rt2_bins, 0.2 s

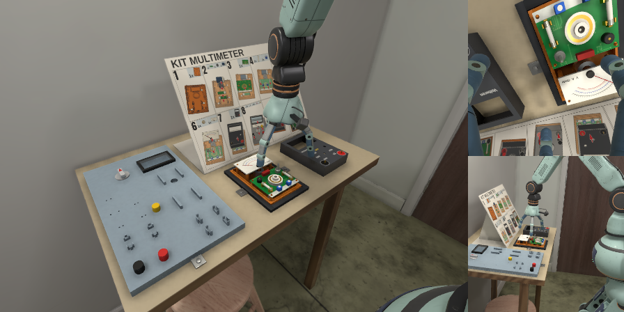R 459 -116 53, 1 -1 -100, 68 73 0, 142, tips 0 -80 147, 67 39 146, -68 40 146. Camera 33 255 399, 73 -40 -55, -49 -87 -1

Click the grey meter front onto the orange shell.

0 125 106 129 130 129 100 0 128 129 128 128 128 128 128 128 128
